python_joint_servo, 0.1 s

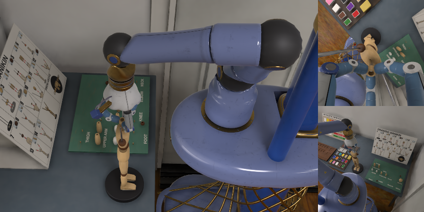R joints -98 39 -97 124 41 68 48, 366 122 318, -1 -1 -100, 37 -93 1, 12, tips 0 -15 132, 13 7 132, -11 6 132. Torso joints 589. Base. Camera 315 808 1160, -4 -66 -75, -100 1 5
arm.servo_j([-1.707, 0.672, -1.702, 2.172, 0.717, 1.187, 0.846])
arm.gripper.move(0.012)
arm.move_thumb(0.000, -0.015, 0.132)
arm.move_index(0.013, 0.007, 0.132)
arm.move_middle(-0.011, 0.006, 0.132)
torso.move(0.589)
base.move(0.000, 0.000, 0.000)

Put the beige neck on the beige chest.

arm.servo_j([-1.698, 0.674, -1.679, 2.193, 0.739, 1.154, 0.835])
arm.gripper.move(0.000)
arm.move_thumb(0.000, -0.011, 0.130)
arm.move_index(0.007, 0.004, 0.128)
arm.move_middle(-0.004, 0.003, 0.128)
